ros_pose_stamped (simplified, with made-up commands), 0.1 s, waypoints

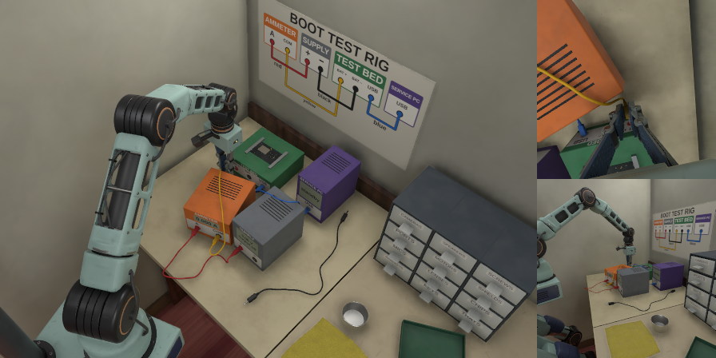R 622 49 808, 0 0 -100, 31 95 0, 11. Base. Camera -216 -428 1902, 60 24 -76, 38 -92 1
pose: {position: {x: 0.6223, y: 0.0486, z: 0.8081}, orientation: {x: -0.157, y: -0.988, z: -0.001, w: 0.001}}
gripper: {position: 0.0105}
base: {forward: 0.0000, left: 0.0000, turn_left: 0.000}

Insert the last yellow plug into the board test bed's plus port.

pose: {position: {x: 0.6167, y: 0.0511, z: 0.7947}, orientation: {x: -0.160, y: -0.987, z: -0.003, w: -0.001}}
gripper: {position: 0.0053}
base: {forward: 0.0005, left: 0.0004, turn_left: 0.000}
